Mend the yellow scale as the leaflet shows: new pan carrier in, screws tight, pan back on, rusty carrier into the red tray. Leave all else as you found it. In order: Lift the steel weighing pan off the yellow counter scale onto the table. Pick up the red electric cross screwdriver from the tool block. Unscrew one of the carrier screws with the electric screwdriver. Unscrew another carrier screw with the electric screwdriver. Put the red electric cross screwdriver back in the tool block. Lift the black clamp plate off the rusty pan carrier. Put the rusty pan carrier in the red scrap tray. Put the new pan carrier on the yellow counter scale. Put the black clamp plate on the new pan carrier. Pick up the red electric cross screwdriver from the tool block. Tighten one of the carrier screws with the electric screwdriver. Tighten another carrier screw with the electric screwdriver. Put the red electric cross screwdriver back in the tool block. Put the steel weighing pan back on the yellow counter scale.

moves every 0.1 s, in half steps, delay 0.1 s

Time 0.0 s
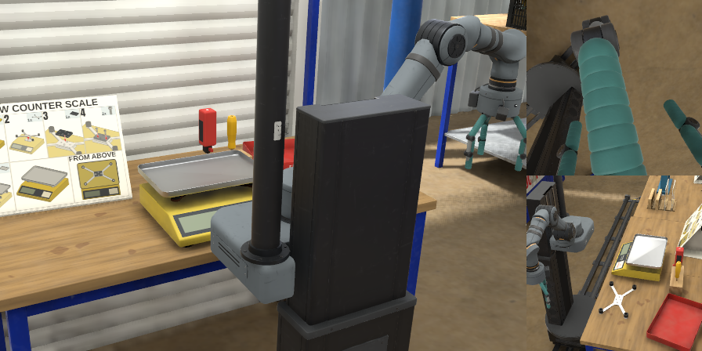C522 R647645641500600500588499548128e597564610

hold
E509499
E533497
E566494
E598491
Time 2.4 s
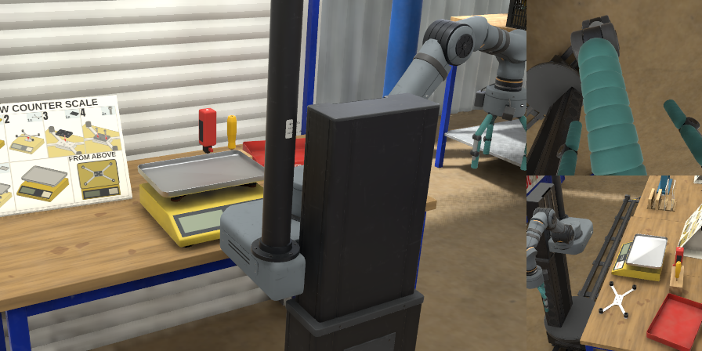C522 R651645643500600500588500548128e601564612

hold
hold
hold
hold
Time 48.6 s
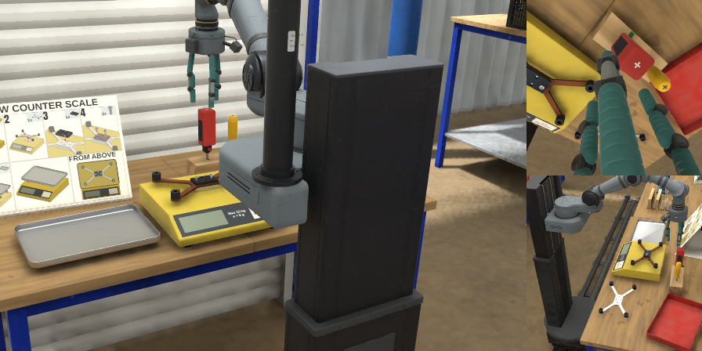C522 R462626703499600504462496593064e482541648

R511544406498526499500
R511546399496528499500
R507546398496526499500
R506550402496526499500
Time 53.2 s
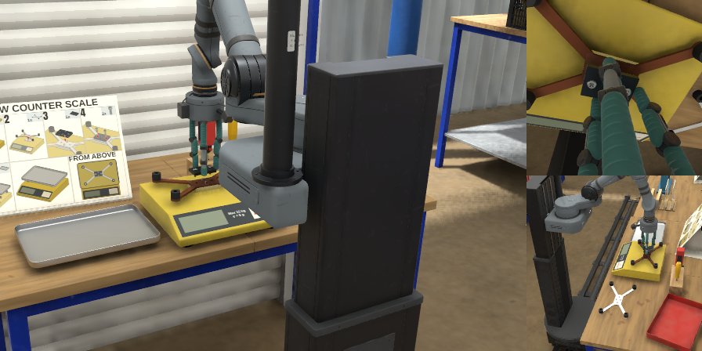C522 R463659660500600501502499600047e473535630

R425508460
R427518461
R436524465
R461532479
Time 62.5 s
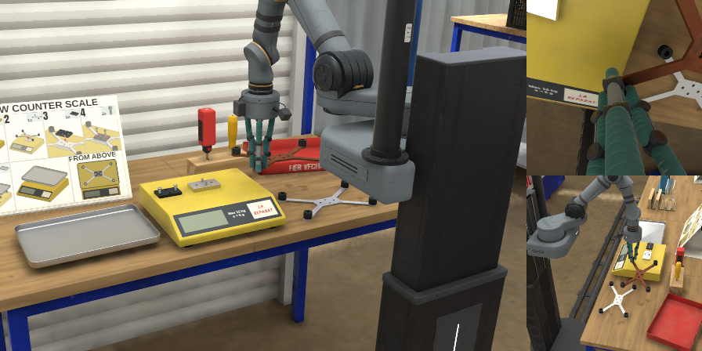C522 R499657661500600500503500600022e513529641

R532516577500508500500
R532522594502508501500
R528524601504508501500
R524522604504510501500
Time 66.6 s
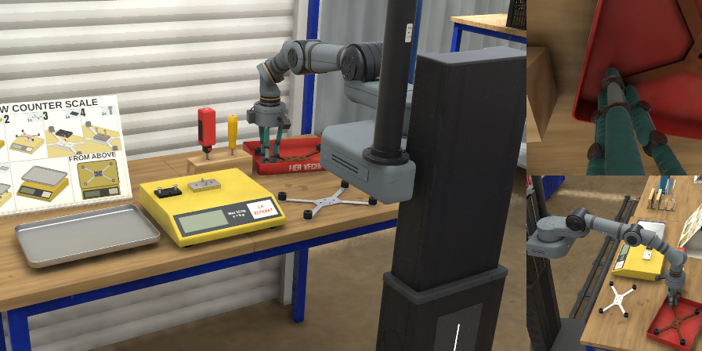C522 R509686740502600502525498597022e530590689

hold
hold
hold
hold
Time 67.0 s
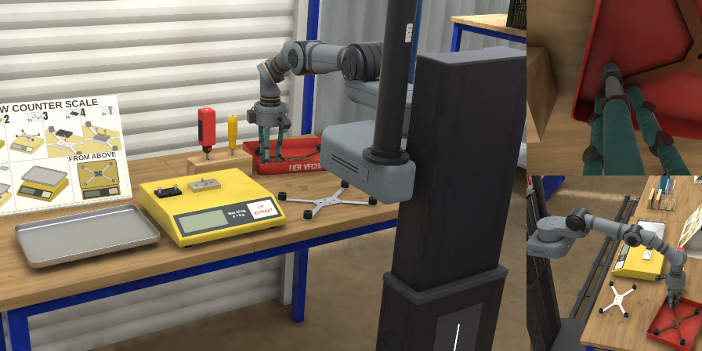C522 R509686740502600502525497597034e530591689

R500486500
R500468500
R501454498
R502448494500500500536
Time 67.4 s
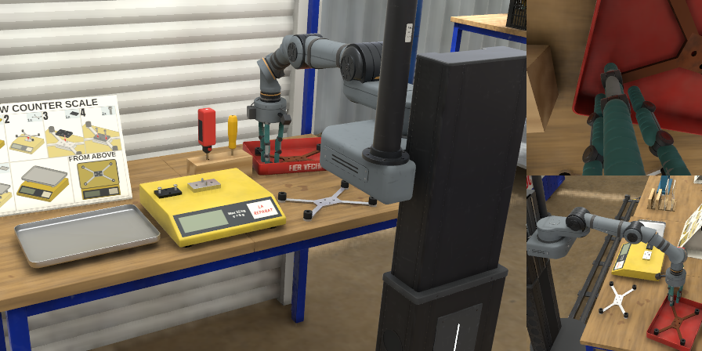C522 R509682740502600502525497597034e530586689

R511446483498498499500
R526452465498496499500
R544472442498492499500
R556492423498492499500
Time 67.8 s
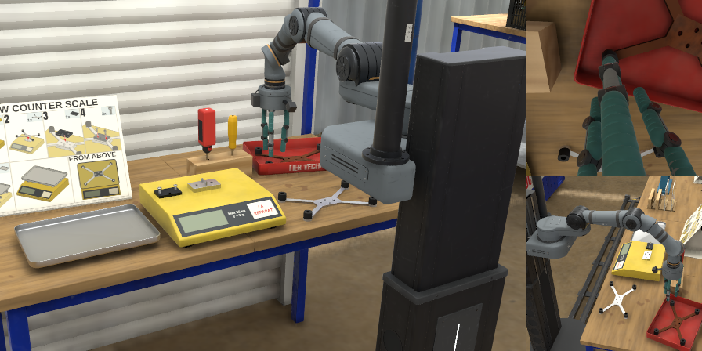C522 R513671735501600503522497597053e530569687

R560504416498492499500
R560506416496490499500
R561508419496490499500
R561508419496492499500e524468482
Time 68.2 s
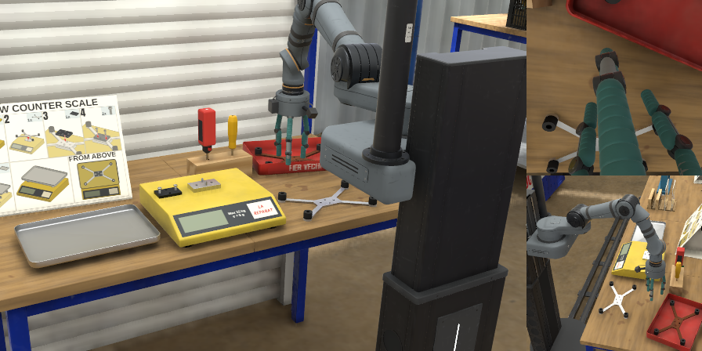C522 R526672717501600503515497599070e534552682

R560506416496492499500e525474480
R558506417496490499500
R559506420496490499500
R561506421496492500500
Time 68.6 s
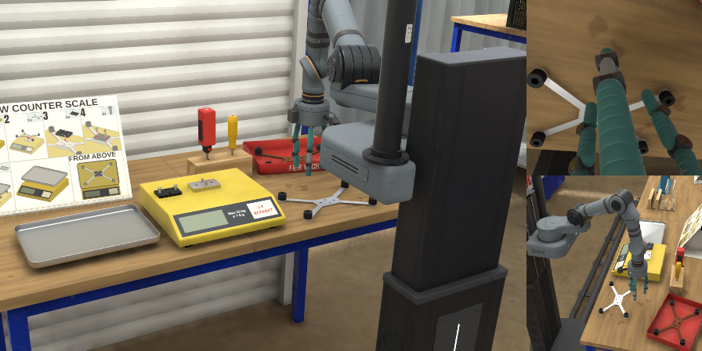C522 R539673700500600502508498600070e540545678

R556506427496492500500
R549506433496492499500e533496476
R535504449498494499500e524500464
R523500464e516502465
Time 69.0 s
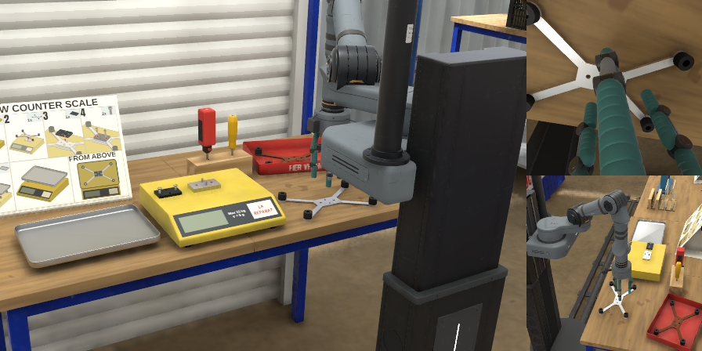C522 R550675684500600501502499600070e549542676

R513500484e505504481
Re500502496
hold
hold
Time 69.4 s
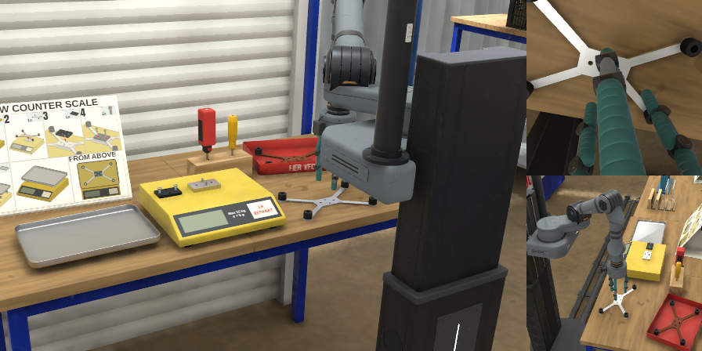C522 R553675681500600501501499600070e552543672

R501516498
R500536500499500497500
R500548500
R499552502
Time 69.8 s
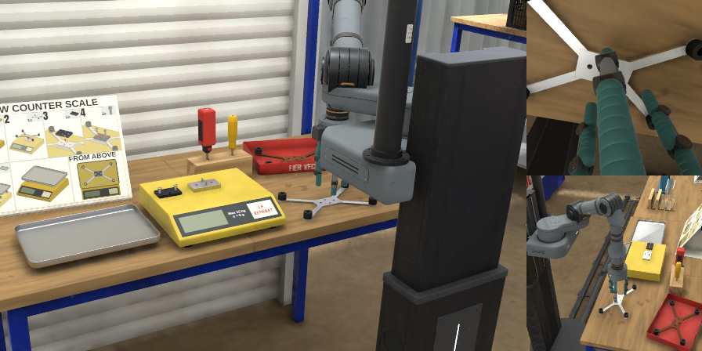C522 R553680681501600500501500600070e551547671

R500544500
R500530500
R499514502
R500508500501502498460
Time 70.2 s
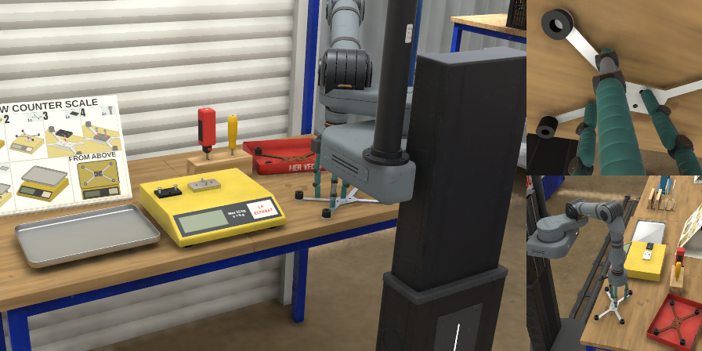C522 R553688681501600500501500600071e551556672

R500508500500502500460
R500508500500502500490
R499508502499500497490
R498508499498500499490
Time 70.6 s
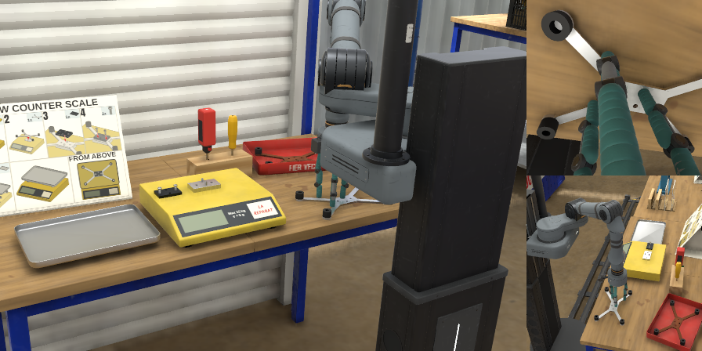C522 R553688681501600501502499600062e551556671

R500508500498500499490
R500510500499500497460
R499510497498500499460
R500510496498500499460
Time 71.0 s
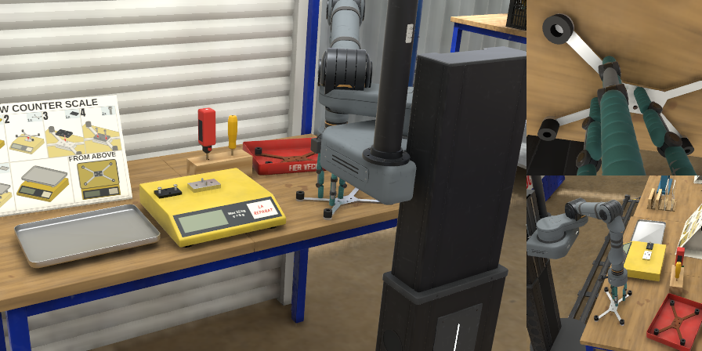C522 R553688681501600501502499600046e551556671

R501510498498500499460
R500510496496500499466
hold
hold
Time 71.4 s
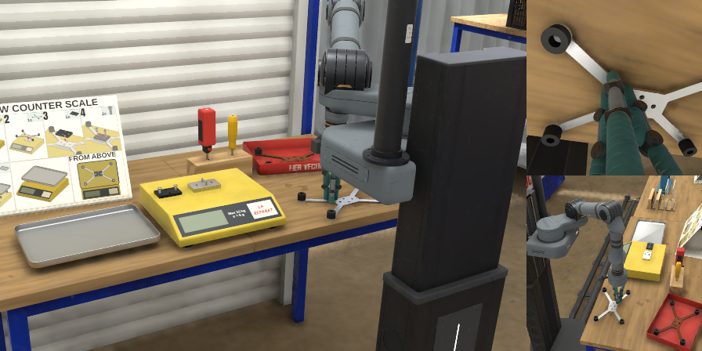C522 R553688681501600500502500600009e551556671

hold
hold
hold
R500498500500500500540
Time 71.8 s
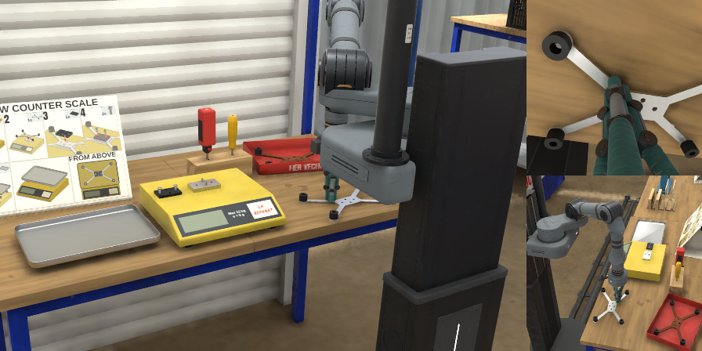C522 R553688681501600500502500600002e551556671

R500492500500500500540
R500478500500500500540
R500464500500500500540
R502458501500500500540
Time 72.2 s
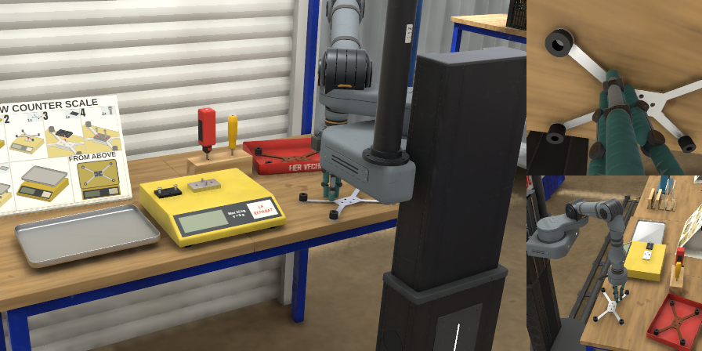C522 R553685681501600500502500600022e551554671

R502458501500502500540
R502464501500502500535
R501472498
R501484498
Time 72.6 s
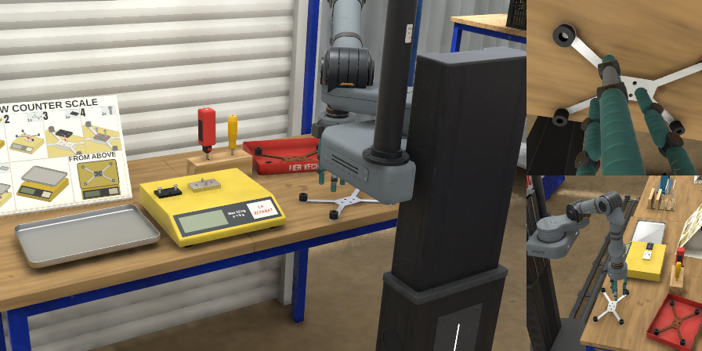C522 R553676681501600501503499600058e551545670

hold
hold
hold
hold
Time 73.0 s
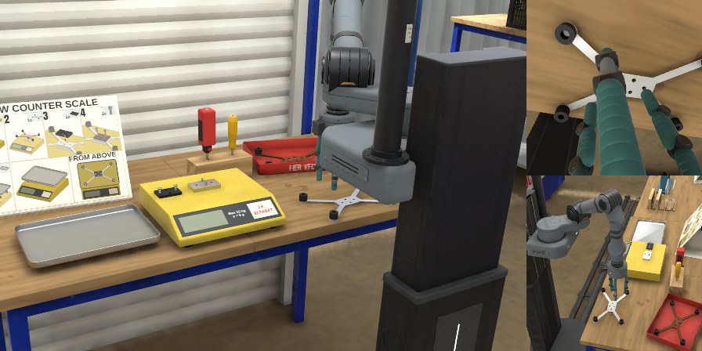C522 R553675681501600501503499600070e551543670

R516500502500496500500
R536500506500494500500
R552498509499492502500
R558498510499490502500
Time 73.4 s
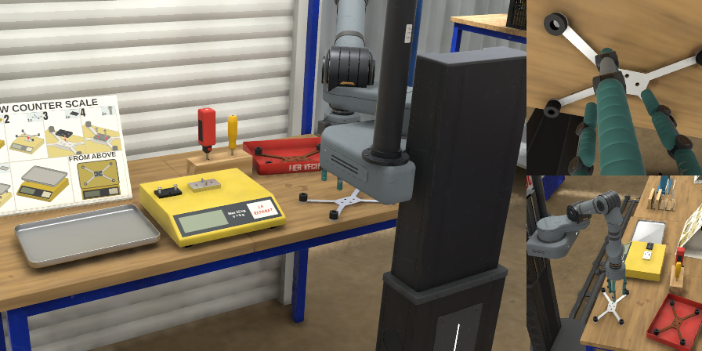C522 R558675682501600500500500600070e554543671

R548500508500490500500
R534500507500494500500
R516498502
hold
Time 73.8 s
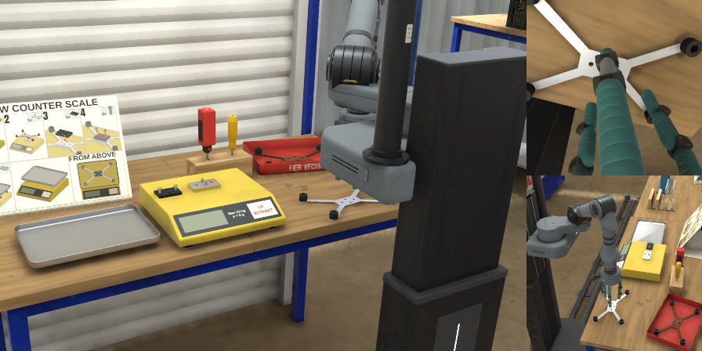C522 R568675683500600500494500600070e565543674

hold
hold
R500504500
R499508502
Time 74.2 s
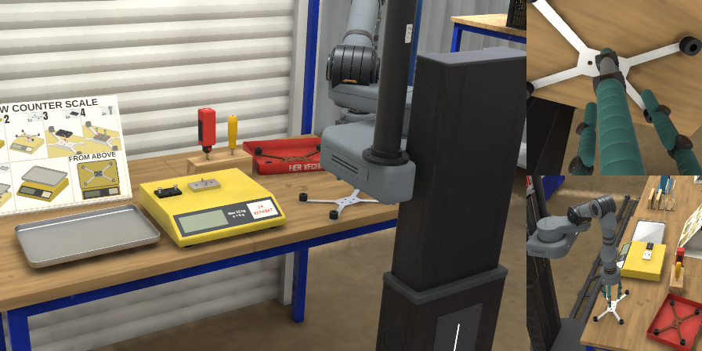C522 R568675683500600500494500600070e565542674

R500510500
R500512500
R500512500501498498500
R500510500
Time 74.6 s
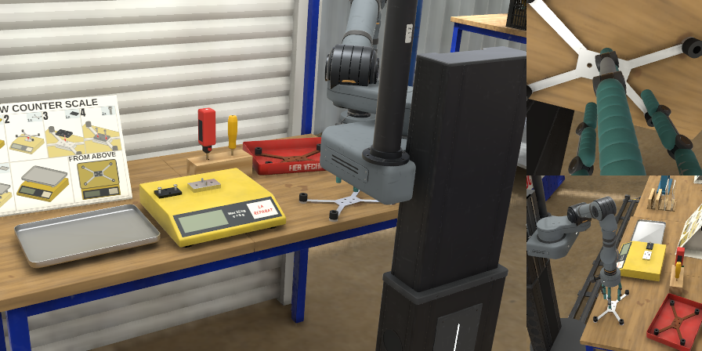C522 R568677683500600500494500600070e565545674

R498510499
R499510502
R500512500
R500512500
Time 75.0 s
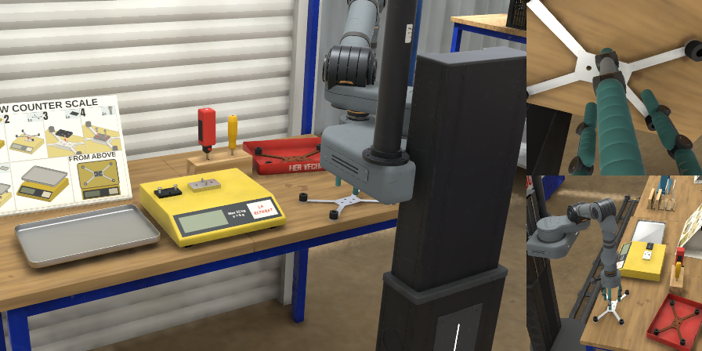C522 R568679683501600500493500600070e564547673

R500510500
R500510500
R498510499
R499510502
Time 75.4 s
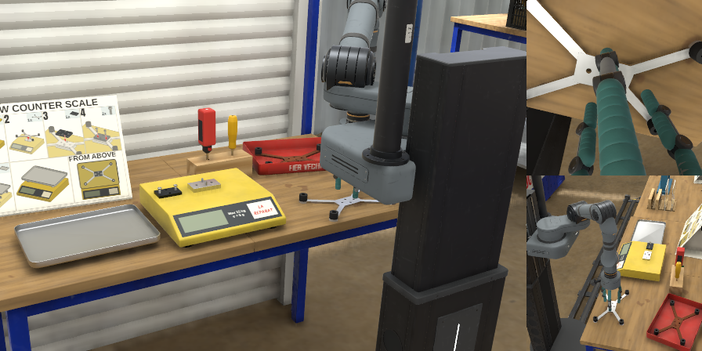C522 R568682683501600500493500600070e564550673

R500512500
R500512500
R500510500
R500510500
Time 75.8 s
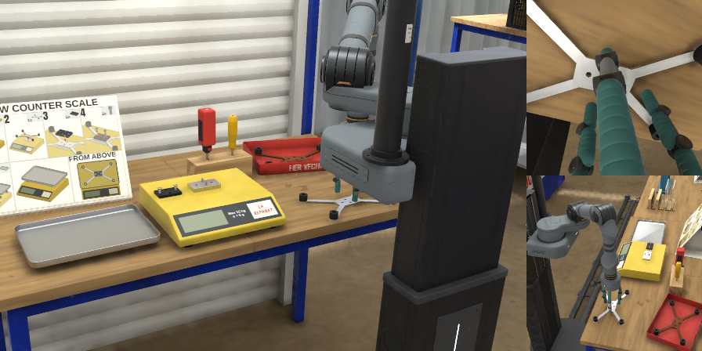C522 R568684683501600500493500600070e564552673

R500512500
R500512500
R499510502
R500510500
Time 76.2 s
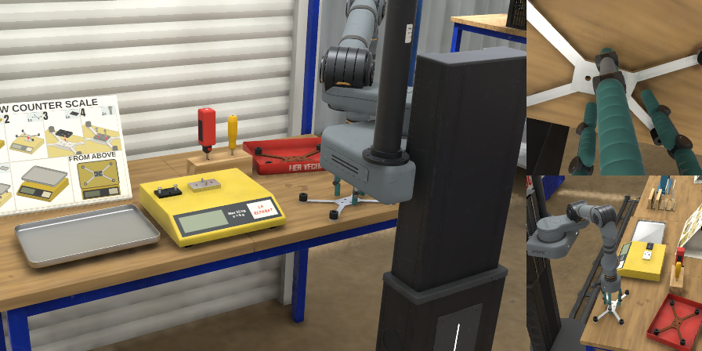C522 R568687683501600500493500600070e564555673

R500508500
hold
R500500500
hold
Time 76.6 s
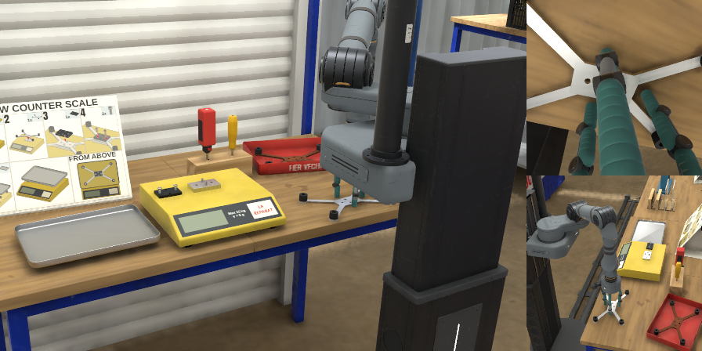C522 R568688683501600500493500600070e564556674

hold
R500502500500502500500
R502504501
hold
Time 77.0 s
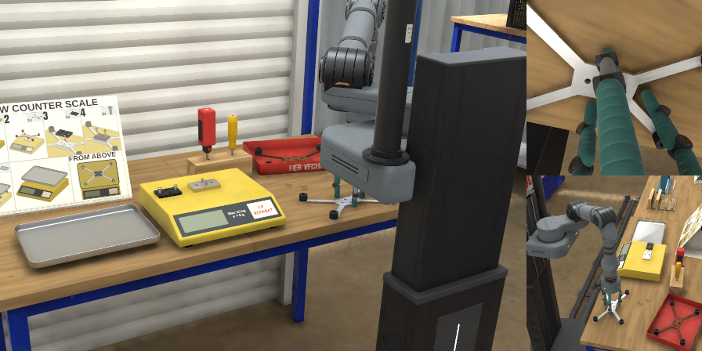C522 R568689683501600500494500600070e564556673

hold
R500500500500500500460
R500500500500500500460
R500500500500500500460
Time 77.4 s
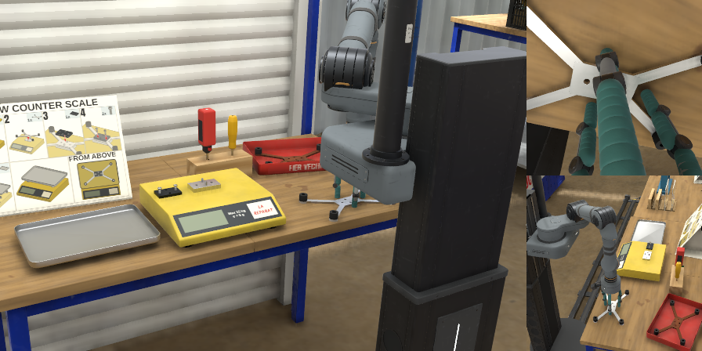C522 R568689683501600500494500600067e564557673

R500500500500500500460
R500500500500500500460
R500500500500500500490
R500500500500500500490
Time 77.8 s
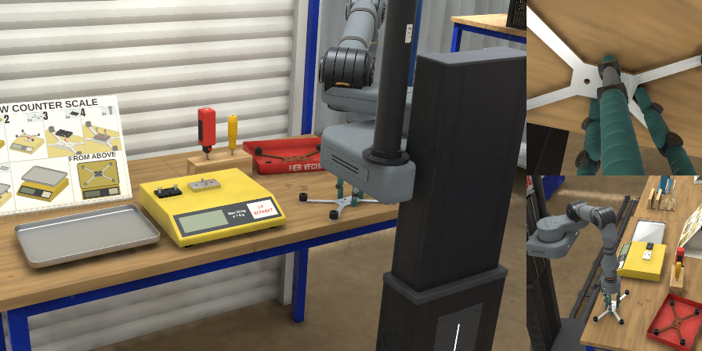C522 R568689683501600500494500600052e564557673

R500500500500500500490
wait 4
R500494500
R500488500
R500484500
R500480500
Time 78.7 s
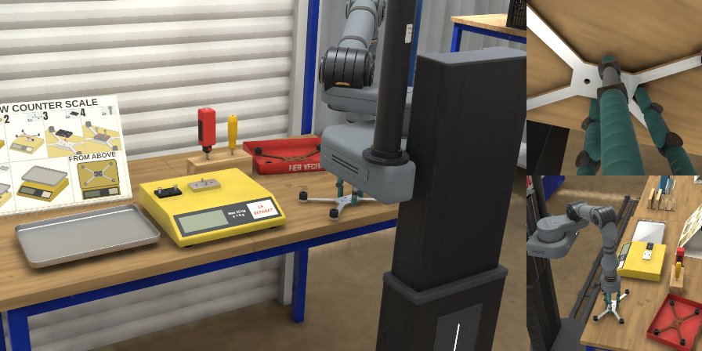C522 R568687683501600501494499600052e564556673

R501462498
R498440499
R484426496
R465424491
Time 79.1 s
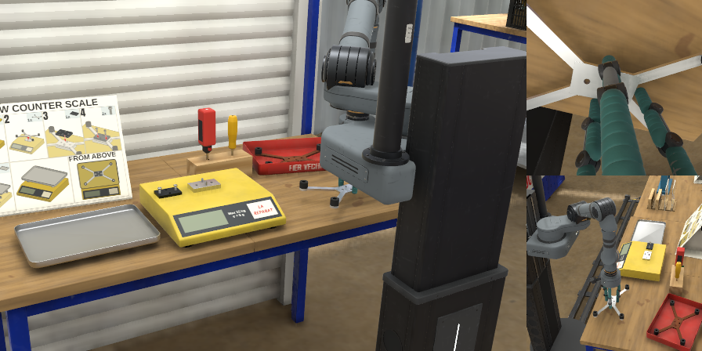C522 R567677683501600501494499600052e563547672

R437442484499502502500
R414466479
R402480477499502502500
R400488476
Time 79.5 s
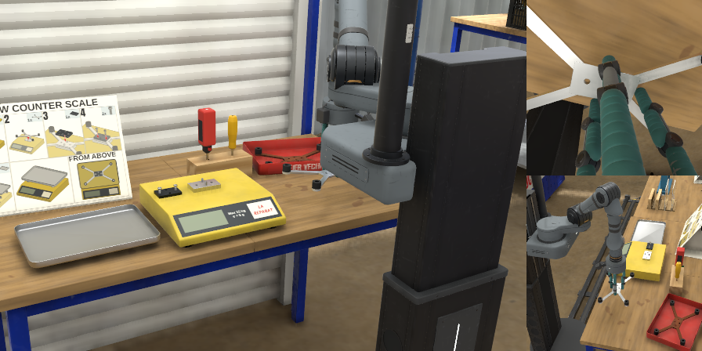C522 R552665680501600501495499600052e553534669

R401490474499502502500
R402492475
R402492477499502502500
R402494475499502502500
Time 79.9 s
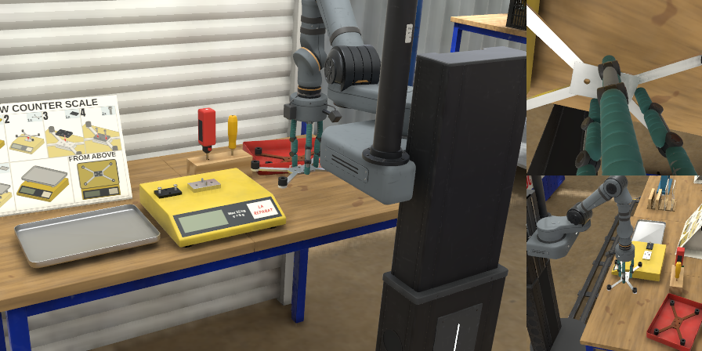C522 R533662676501600501497499600052e535531664

R402494475499502502500
R400490476499502502500
R398488476499502502500
R399488478499502502500
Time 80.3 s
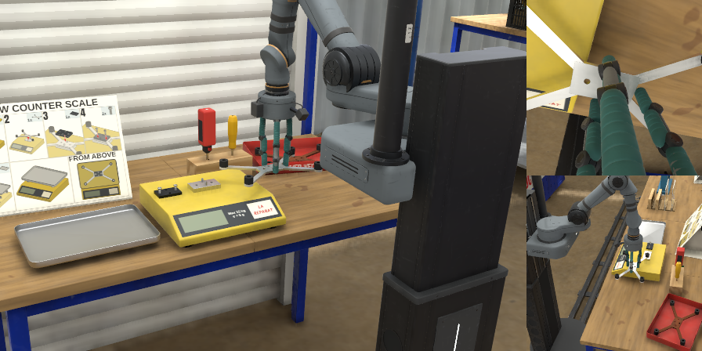C522 R508660671501600500499500600052e520530655

R401488479
R398488480501502503500
R398490480
R403494480499502502500
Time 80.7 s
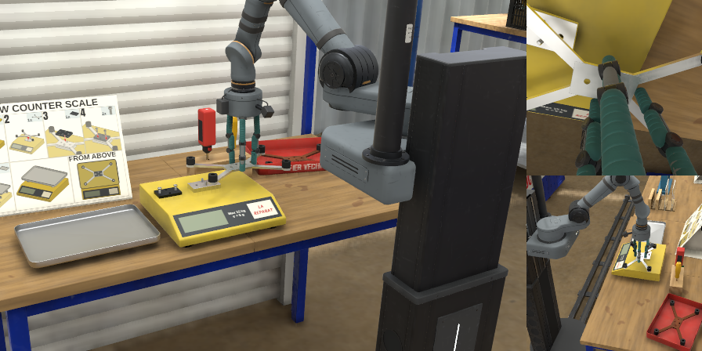C522 R486657666501600500501500600052e508532646

R410506482
R424522486
R452532490501500503500
R480532497
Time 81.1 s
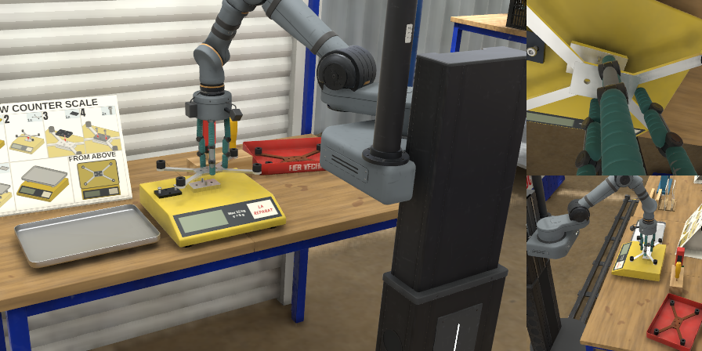C522 R467660662501600499502501600052e498539641

R496518500
hold
R502500501
hold
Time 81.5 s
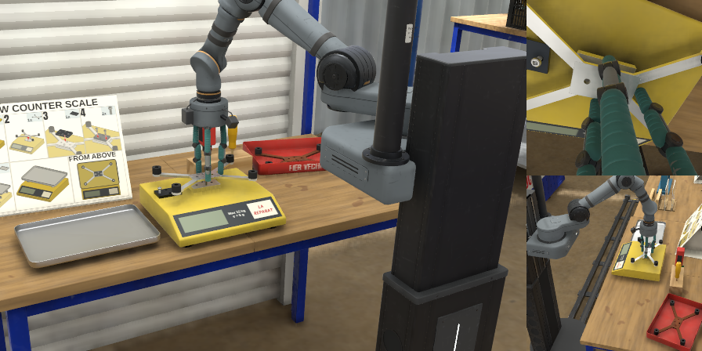C522 R466664662500600500502500600052e495543641

hold
R500502500500502500500
R500504500
R498504499
R498504499
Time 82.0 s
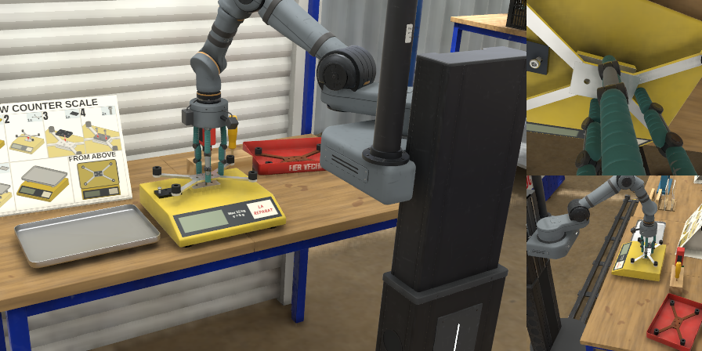C522 R466664662500600500503500600052e495543642

R498504499
R498504499
R500504500
R500504500
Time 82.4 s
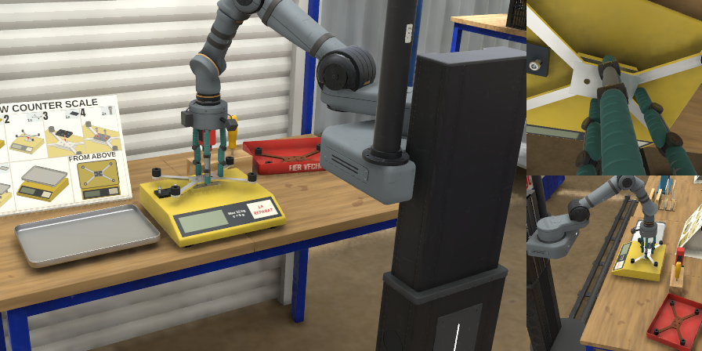C522 R466666662500600500503500600052e494544642

R500504500
R500504500
R502506501
R502508501
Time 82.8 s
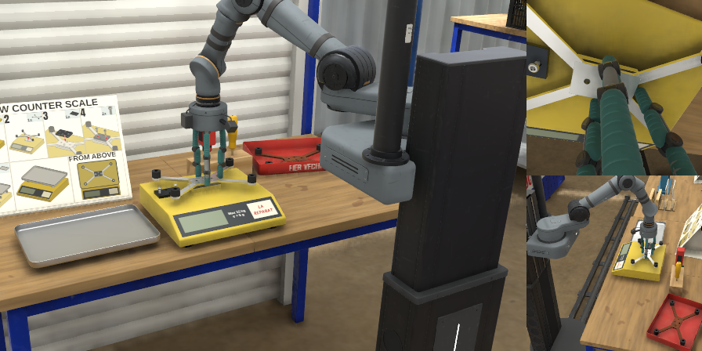C522 R466667662500600500503500600052e494545642

R500510500
R500508500
R500500500
hold
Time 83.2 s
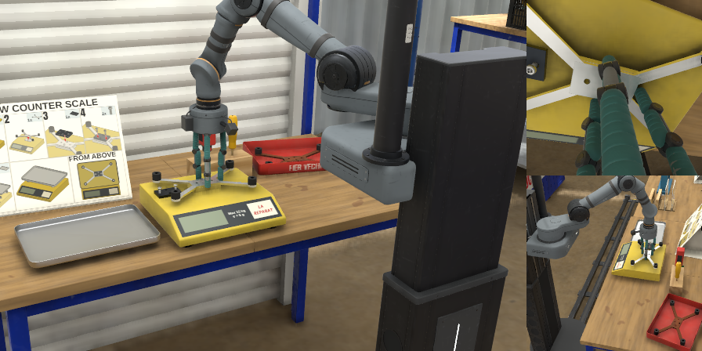C522 R466668662500600500503500600052e493546642

hold
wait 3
R500500500500500500514
hold
hold
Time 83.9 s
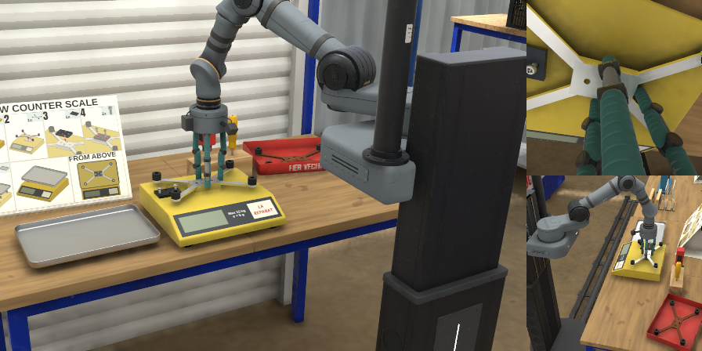C522 R466668662500600500503500600052e493546642

hold
hold
hold
R500492500
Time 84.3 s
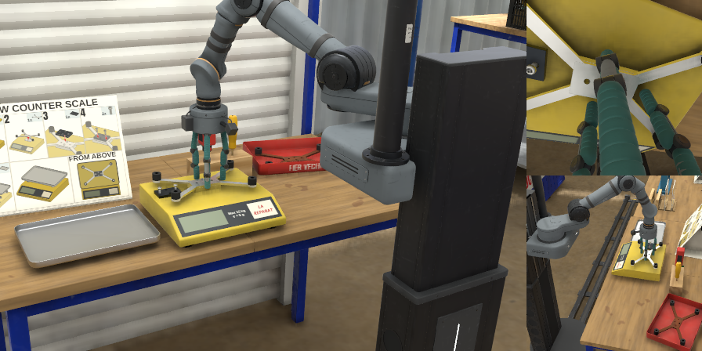C522 R466668662500600500503500600066e493546642

R500482500
R500470500
R496466499501500498497
R473468487
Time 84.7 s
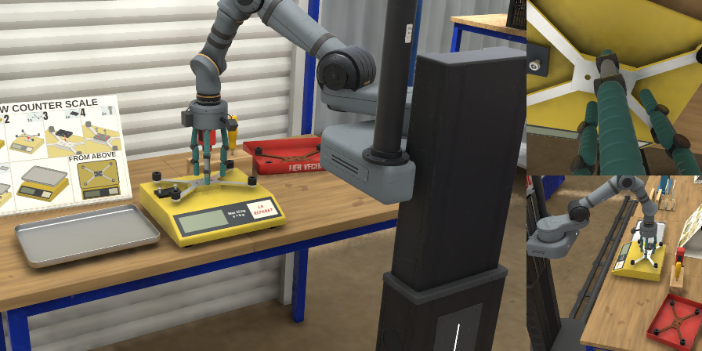C522 R466664662500600500503500600066e495543641

R449476472
R433486463
R427494461
R433498463
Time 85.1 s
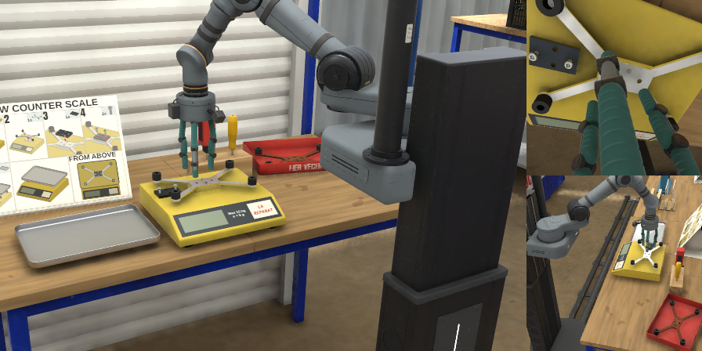C522 R456659657501600500503500600063e491543636

R441500469
R456500476
R470498484
R485500494
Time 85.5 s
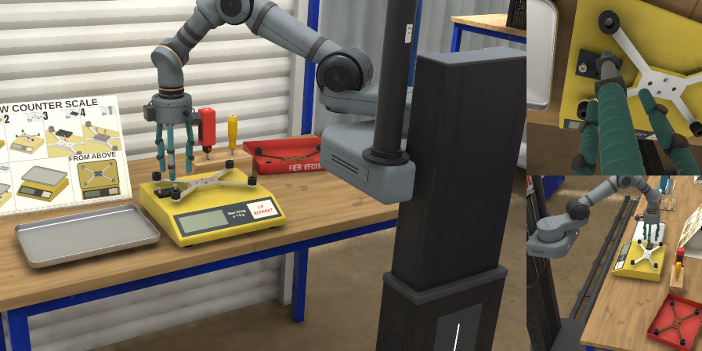C522 R443658650501600500503500600063e485549630

R496500499
hold
hold
R500514500499500502500
